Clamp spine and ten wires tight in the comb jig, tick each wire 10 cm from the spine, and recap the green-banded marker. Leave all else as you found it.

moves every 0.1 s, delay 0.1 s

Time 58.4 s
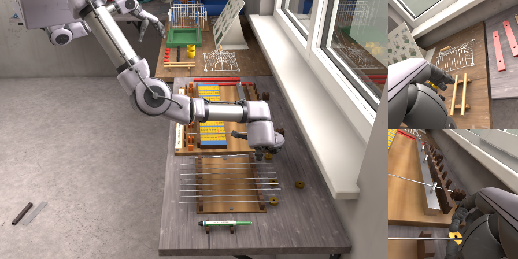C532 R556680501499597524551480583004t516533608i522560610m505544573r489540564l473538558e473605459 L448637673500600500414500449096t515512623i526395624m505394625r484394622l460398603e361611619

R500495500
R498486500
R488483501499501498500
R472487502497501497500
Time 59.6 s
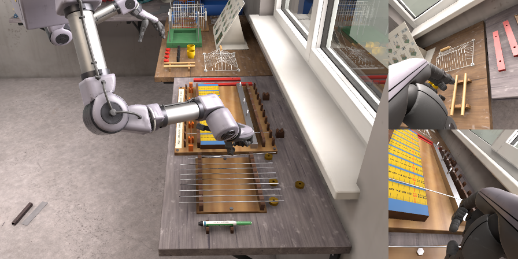C532 R533675502506598517552482584004t515533608i522560610m505544574r489540566l473538560e448608443 L448637673500600500414500449096t515512623i526395624m505394625r484394622l460398603e361611619

R500509500500500499500
R500518501500501498500
R499519502500501498500
R500515501
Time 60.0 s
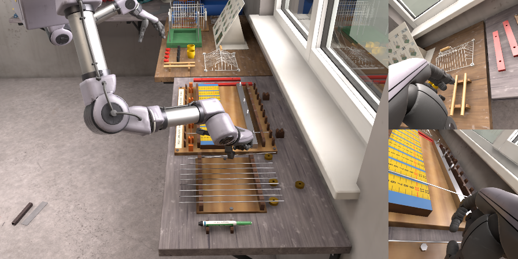C532 R533680502508598517552481583004t515533608i522560610m505544574r489540566l473538560e448609445 L448637673500600500414500449096t515512623i526395624m505394625r484394622l460398603e361611619

R500508500
R500503500
hold
hold
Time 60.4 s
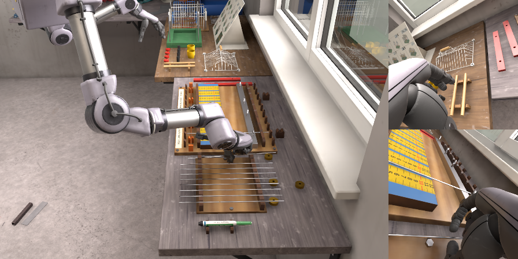C532 R533683502508598517552481583004t515533608i522560610m505544574r489540566l473538560e447611448 L448637673500600500414500449096t515512623i526395624m505394625r484394622l460398603e361611619

Rt500501500i500498500
Rt500505500i499495500
hold
Ri499495500
Rt500503500i499495500
Rt500503500i499495500
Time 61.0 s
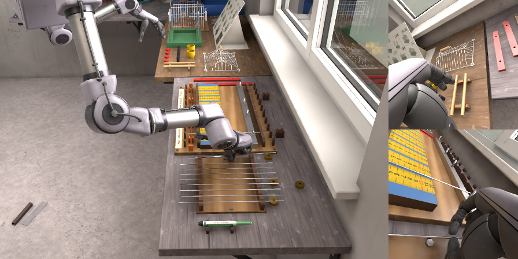C532 R533683502508598517552481583000t515537608i522555610m505544574r489540566l473538560e447611448 L448637673500600500414500449096t515512623i526395624m505394625r484394622l460398603e361611619

R500498500t500503500
R500491500t500504500i500499500
R500483500t501501499i500498498
R500474500t501503498i500495497m500500498r500500499l500500498
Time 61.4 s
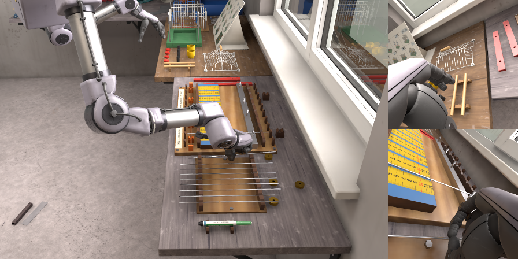C532 R533681502508598517552481583000t515540609i521551610m505544574r489540566l473538560e447610447 L448636673500600500414500449096t515512623i526395624m505394625r484394622l460398603e361611619

R500468500m500500497r500500497
R500466502499500501500t501504498m500500497l500500497
R500467507498499502500m500500497r500500497
R499475522495498505500m500500497r500500497l500500498
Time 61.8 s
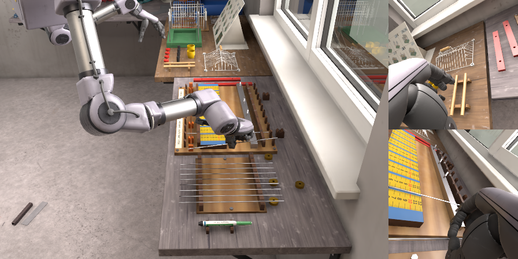C532 R533668502508598516552482583000t515540608i521551610m505544571r489540563l473538558e447606440 L448637673500600500414500449096t515512623i526395624m505394625r484394622l460398603e361611619

R499486534491496509500m500500497r500501498l500501498
R499503539491495509500
R500517534492495508500
R499522520
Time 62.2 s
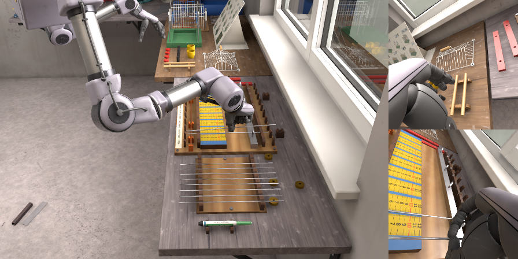C532 R532663514498600506549496587000t515540608i521551610m505544568r489541561l473538555e451613454 L448636673500600500414500449096t515512623i526395624m505394625r484394622l460398603e361611619

R500518507
R500510499
R500503499500500500500
hold
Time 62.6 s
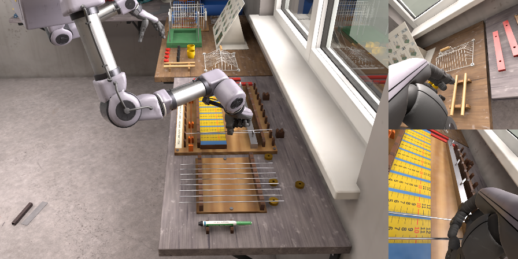C532 R532670519493600502547502588000t515540608i521551610m505544568r488541561l473539555e452616465 L448637673500600500414500449096t515512623i526395624m505394625r484394622l460398603e361611619

R500500500
R500501500
R500506500500500501500
R500512501500500503500
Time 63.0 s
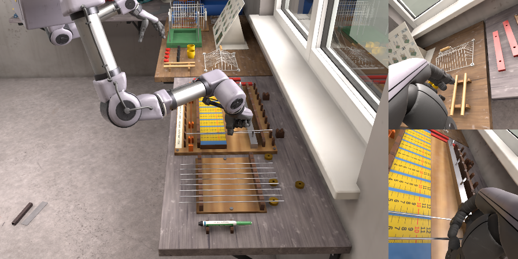C532 R532671519493600502546502589000t515540608i521551610m505544568r488541561l473539555e452616465 L448637673500600500414500449096t515512623i526395624m505394625r484394622l460398603e361611619

R500517501500500503500
R500518501500500502500
R500515500
R500512500
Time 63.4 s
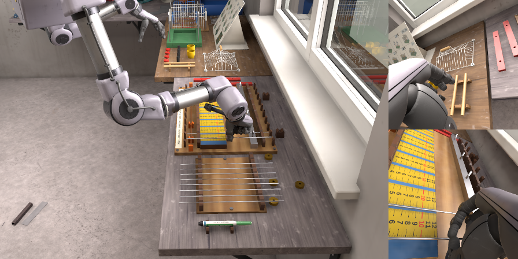C532 R532678520489599502546504589000t515540608i521551610m505544568r488541561l473539555e453616468 L448637673500600500414500449096t515512623i526395624m505394625r484394622l460398603e361611619

hold
R500502500
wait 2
Rt501503498i500497498r500500499
Rt500501499i500499499
Rt500499500i500501500r500500501
Rr500500501
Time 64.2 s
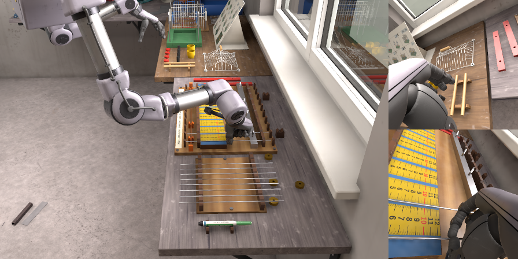C532 R532680520489599502546504589000t515540608i521551610m505544568r488541560l473539555e453616469 L448637673500600500414500449096t515512623i526395624m505394625r484394622l460398603e361611619

Rt500499500i500501500
Rt500498500i500502500
Rt500496500i500503500
Rt501493500i501508500m500500502r500499502l500499502
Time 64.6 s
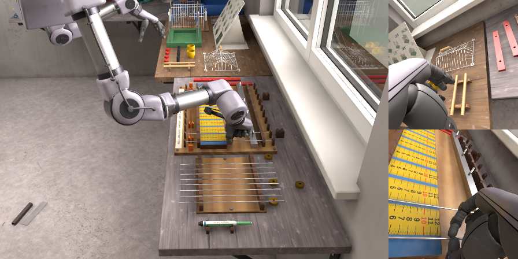C532 R532680520489599502546504589000t515538608i521552610m505544568r488541561l473539555e453616469 L448637673500600500414500449096t515512623i526395624m505394625r484394622l460398603e361611619

Rm500500504r500499503l500499503
Rt500497500m500500505r500499504l500499504
Rm500500504
Rr500500502
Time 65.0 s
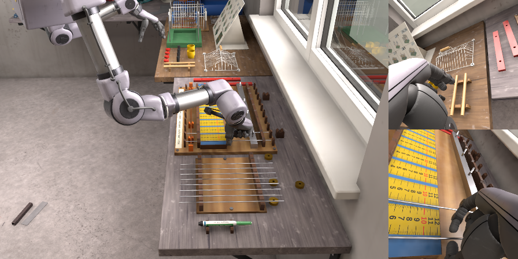C532 R532680520489599502546504589005t515532608i522560610m505544572r489540564l473537558e453616469 L448637673500600500414500449096t515512623i526395624m505394625r484394622l460398603e361611619

R500498500t500501500
R500490500m500500501
R501480498
R503473488501500500500
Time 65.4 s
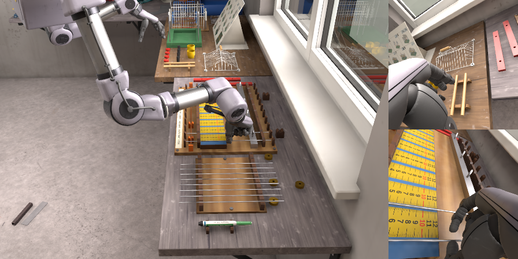C532 R532677520489599502546503589004t515533608i522560610m505543574r489540566l473537559e453616469 L448636673500600500414500449096t515512623i526395624m505394625r484394622l460398603e361611619

R505470476502500500500
R508474457504500500500
R509480443505500499500
R507485436506500499500
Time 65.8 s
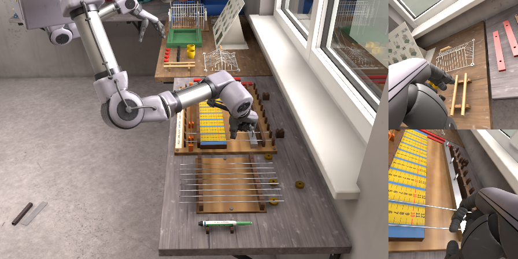C532 R535665506490599506546500589004t515533608i522560610m505544574r489540566l473537559e456611453 L448636673500600500414500449096t515512623i526395624m505394625r484394622l460398603e361611619

R504490435506500499500
R500496434506500499500
R496501433506500500500
R493506434506500500500
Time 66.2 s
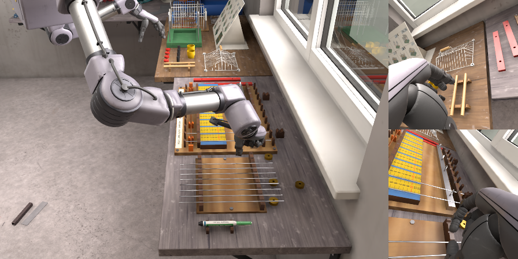C532 R536662478492599514546492588004t515533608i522560610m505544574r489540566l473537559e460588424 L448636673500600500414500449096t515512623i526395624m505394625r484394622l460398603e361611619

R490510438505500500500
R486514443505501500500
R485517450504501500500
R489519467503500500500
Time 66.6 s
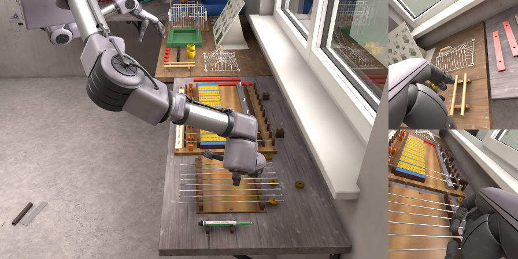C532 R531667451493598521547485587004t515533608i522560610m505544574r489540566l473537559e463573415 L448637673500600500414500449096t515512623i526395624m505394625r484394622l460398603e361611619

R494518485
R498512497
hold
hold
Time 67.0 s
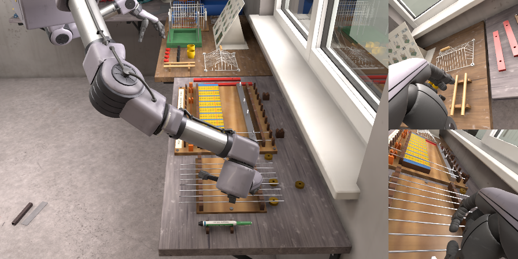C532 R529673445493597523547483587004t515533608i522560610m505544574r489540566l473537559e463579418 L448636673500600500414500449096t515512623i526395624m505394625r484394622l460398603e361611619

hold
R499509500
R499517499
R499520500
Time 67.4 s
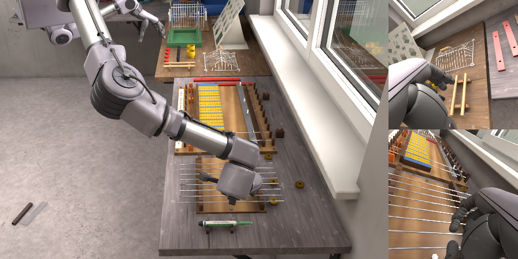C532 R529676444493597522547484587004t515533608i522560610m505544574r489540566l473537559e463580419 L448637673500600500414500449096t515512623i526395624m505394625r484394622l460398603e361611619

R500516500
R500510500
hold
hold
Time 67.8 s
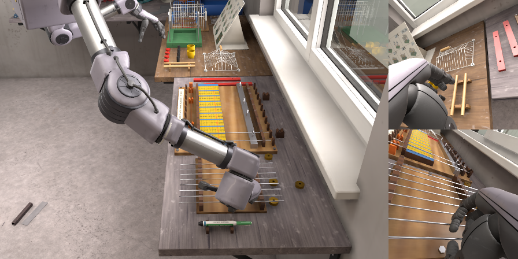C532 R529681445493597523547483587004t515533608i522560610m505544574r489540566l473537559e464587425 L448636673500600500414500449096t515512623i526395624m505394625r484394622l460398603e361611619

hold
Rt500503500i499496500
Rt500505500i499495500
Ri499495500
Rt500504500i499495500
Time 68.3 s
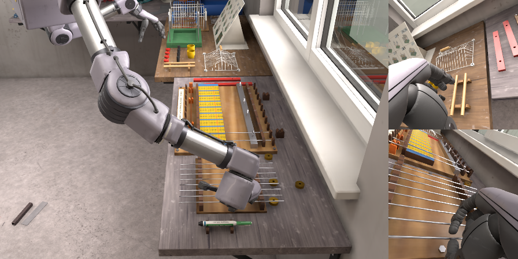C532 R529681445492597522547484587000t515536608i522556610m505544574r489540566l473537559e464587425 L448637673500600500414500449096t515512623i526395624m505394625r484394622l460398603e361611619

Rt500503500i499495500
Rt500503500
R500495500t500504500i500497499
R500485500t501500500
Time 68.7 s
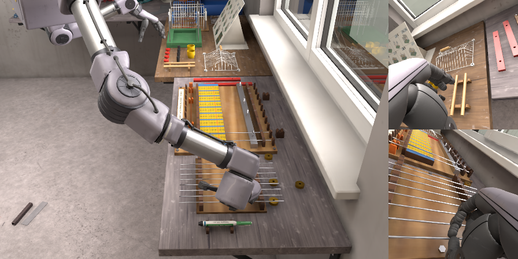C532 R529681445492597522547484587000t515539609i521551610m505544574r489540566l473537559e464587425 L448637673500600500414500449096t515512623i526395624m505394625r484394622l460398603e361611619

R501475499t501502498i500496497m500500499r500500499
R501466500t501503498i500495497m500500497r500500497l500500498
R502466512499500500500
R504473531499499500500t501504498m500500497r500500497l500500497
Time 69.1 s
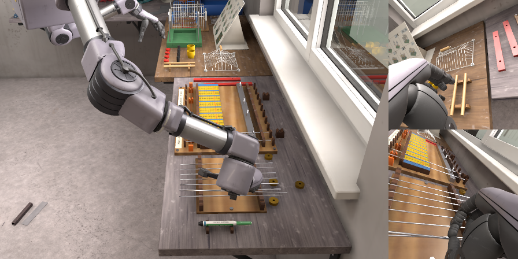C532 R529669445493597522547484587000t515539608i521551610m505544572r489540564l473537558e463577417 L448637673500600500414500449096t515512623i526395624m505394625r484394622l460398603e361611619

R506480548498499501500m500500497r500500497
R507487556497499501500m500500497r500501498l500501498
R507491559497499500500
R506493561498500499500
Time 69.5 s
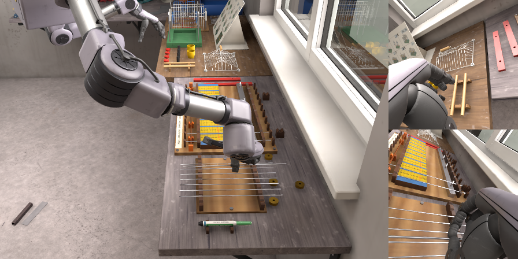C532 R532662465491598517545488588000t515540608i521551610m505544569r489541561l473538555e464570414 L448637673500600500414500449096t515512623i526395624m505394625r484394622l460398603e361611619

R505495561497501499500
R504497559496501500500
R504499559496500500500
R503501559497500499500
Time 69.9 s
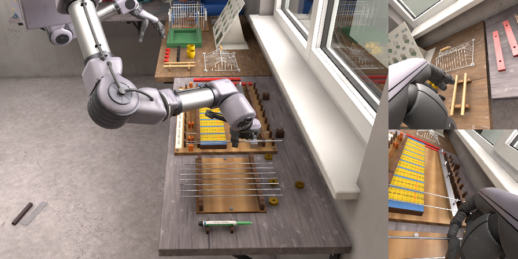C532 R533660491491599513546492589000t515540608i521551610m505544568r488541561l473538555e458590425 L448637673500600500414500449096t515512623i526395624m505394625r484394622l460398603e361611619

R501502558496500499500
R499504558496500499500
R499506560496501499500
R498508558496501499500
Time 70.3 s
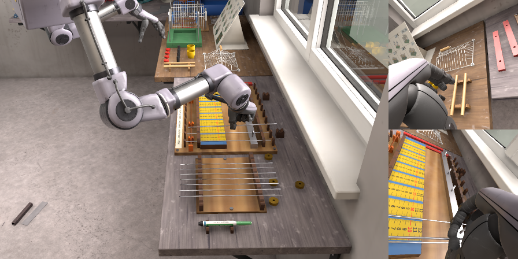C532 R533661517492599508546496589000t515540608i521551610m505544568r488541561l473538555e455611453 L448636673500600500414500449096t515512623i526395624m505394625r484394622l460398603e361611619

R497509557496500500500
R496511554496500500500
R497514542497500499500
R498518523498500499500
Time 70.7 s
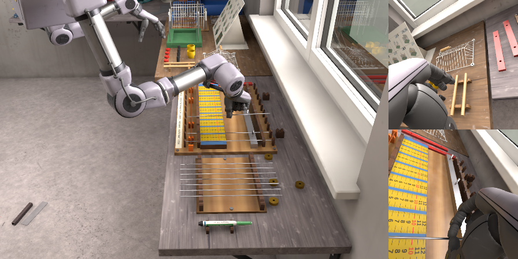C532 R532665541492600503546501589000t515540608i521551610m505544568r488541561l473538555e452618484 L448636673500600500414500449096t515512623i526395624m505394625r484394622l460398603e361611619

R499515507
R500507500
hold
hold
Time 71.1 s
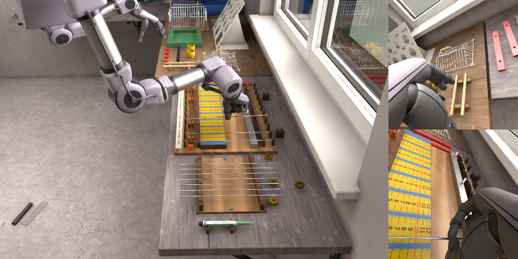C532 R531670544493600501546502589000t515540608i521551610m505544568r488541561l473538555e451618491 L448637673500600500414500449096t515512623i526395624m505394625r484394622l460398603e361611619

hold
R500506500500500501500
R500513500500500503500
R500517500500499503500
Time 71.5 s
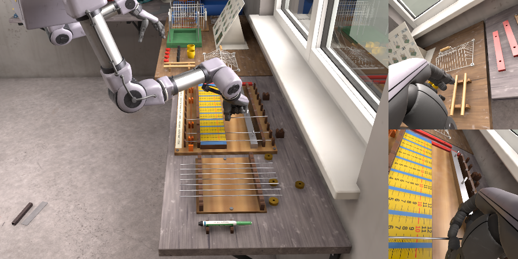C532 R531672545492600501546503589000t515540608i521551610m505544568r488541561l473538555e452618491 L448637673500600500414500449096t515512623i526395624m505394625r484394622l460398603e361611619

R500517500500499503500
R500515500
R500511500
R500506500
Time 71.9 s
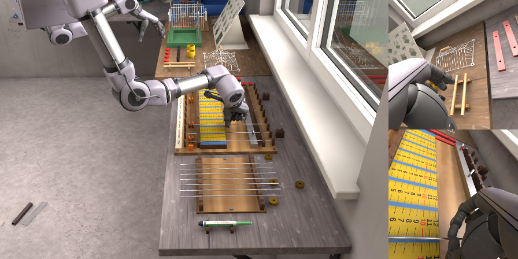C532 R531679545488599501545504589000t515540608i521551610m505544568r488541561l473538555e454617492 L448636673500600500414500449096t515512623i526395624m505394625r484394622l460398603e361611619

R500502500
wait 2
Rt501502499i500498499m500500499
Rt500499500i500499500m500501500
Ri500501500m500500501
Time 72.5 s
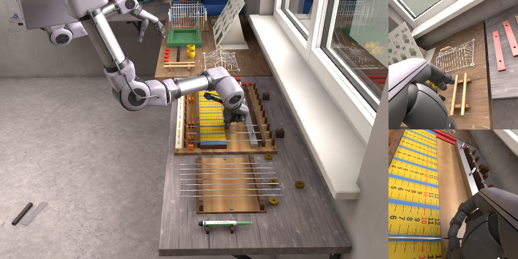C532 R531680545488599501545504589000t515540608i521551610m505544568r488541561l473538555e454617492 L448637673500600500414500449096t515512623i526395624m505394625r484394622l460398603e361611619

Rt500499500m500500501
Rt500499500i500502500
Rt500498500i500502500
Rt500495500i500506500
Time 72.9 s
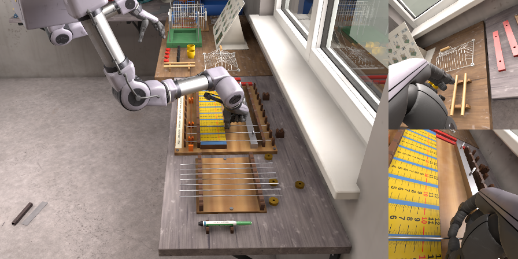C532 R531680545488599501545504589000t515538608i521552610m505544569r488541561l473538555e454617492 L448637673500600500414500449096t515512623i526395624m505394625r484394622l460398603e361611619

Rt501494500i501508500m500500502r500499503l500499502
Rm500500504r500499504l500499503
Rt500498500m500500504r500499504l500499504
Rm500500503
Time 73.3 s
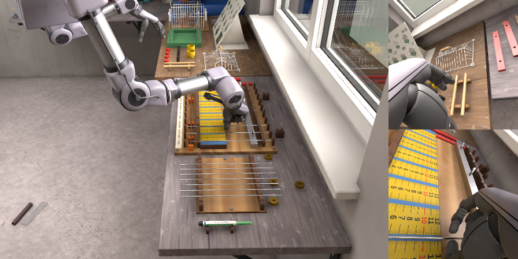C532 R531680545488599501545504589004t516533608i522559610m505544571r489540563l473538557e454617492 L448637673500600500414500449096t515512623i526395624m505394625r484394622l460398603e361611619

Rm500500502r500500502
R500495500
R500485500
R499476492
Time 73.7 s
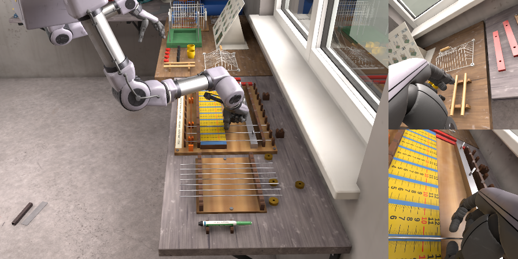C532 R531679545488599501545504589005t515532608i522560610m505544574r489540566l473537559e454617492 L448637673500600500414500449096t515512623i526395624m505394625r484394622l460398603e361611619

R497471478502500500500
R496473460503499499500
R494479444504499499500
R493486437505499500500
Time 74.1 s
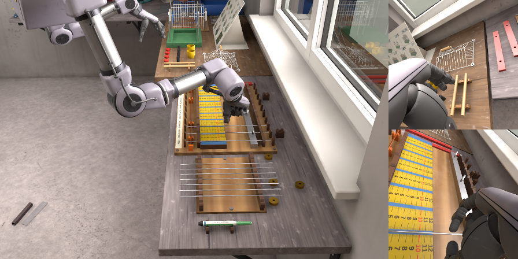C532 R530668536490599504545502589005t515532608i522560610m505544574r489540566l473537559e452618481 L448636673500600500414500449096t515512623i526395624m505394625r484394622l460398603e361611619

R494489434505500500500
R495491433505500500500
R496495433505500500500
R497498432505500500500
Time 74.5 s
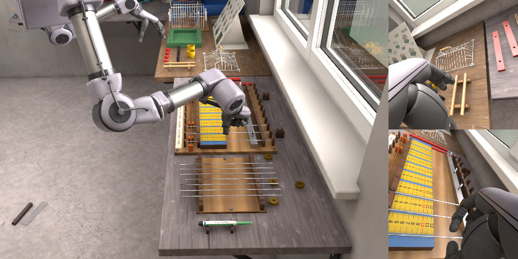C532 R528662508490599510545495589005t515532608i522560610m505544574r489540566l473537559e452608444 L448637673500600500414500449096t515512623i526395624m505394625r484394622l460398603e361611619

R499502432505500500500
R500505433505500500500
R501508434504501500500
R503511438504502500500
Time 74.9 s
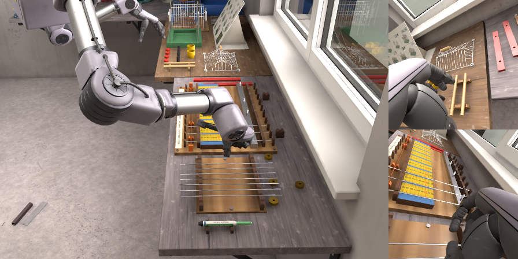C532 R527663478491598517544489589005t515532608i522560610m505544574r489540566l473537559e458581417 L448637673500600500414500449096t515512623i526395624m505394625r484394622l460398603e361611619

R504515440504502499500
R503517454503501499500
R501518475
R500516490
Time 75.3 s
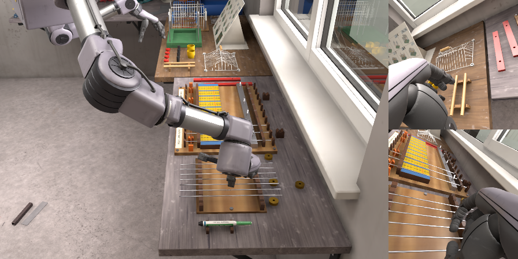C532 R529669454493597522546484587005t515532608i522560610m505544574r489540566l473537559e462575416 L448637673500600500414500449096t515512623i526395624m505394625r484394622l460398603e361611619

hold
hold
hold
hold
